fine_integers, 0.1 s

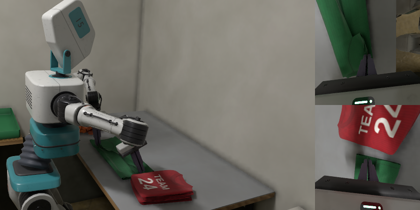R 385 -234 27, 40 0 -92, -92 0 -40, 4. L 297 120 35, 13 0 -99, -99 0 -13, 3. Base. Camera -269 -1450 725, 49 83 -27, 87 -49 8
38489,-23411,2735,-19996,19943,-4176,440,29720,11995,3521,-21506,21540,-1456,334,0,0,0

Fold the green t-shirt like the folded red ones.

38434,-23473,2684,-20006,19930,-4173,566,29724,12098,3400,-21504,21537,-1463,0,-7,1,0
